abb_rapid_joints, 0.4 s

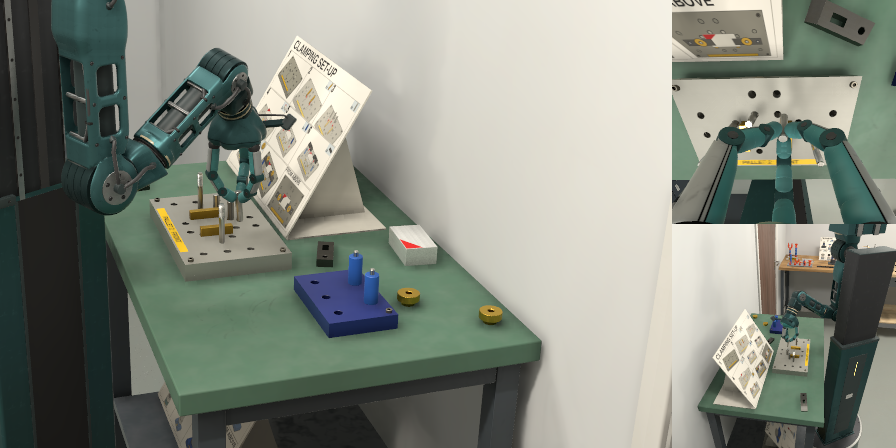R joints -85 -7 133 20 -89 152, 70 294 98, 1 3 -100, 47 -88 -2, 6, tips 0 -12 151, 9 5 151, -10 6 151. Torso joints 812. Base. Camera 1321 -997 787, -58 72 -38, 77 64 3
MoveAbsJ [-84.6,-7.4,132.7,20.5,-88.7,152.4], vmax, fine, tool0;
g_MoveTo 5.5;
Set_thumb [0.0,-11.6,151.3];
Set_index [8.5,4.9,150.8];
Set_middle [-10.2,5.9,150.9];
Set_torso [812.5];
Set_base [0.0,0.0,0.0];

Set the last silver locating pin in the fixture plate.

MoveAbsJ [-86.5,-6.0,130.0,20.2,-88.8,153.6], vmax, fine, tool0;
g_MoveTo 8.9;
Set_thumb [0.0,6.6,140.5];
Set_index [-13.5,-8.1,133.8];
Set_middle [13.0,-7.7,134.3];
Set_base [-0.1,0.0,0.0];
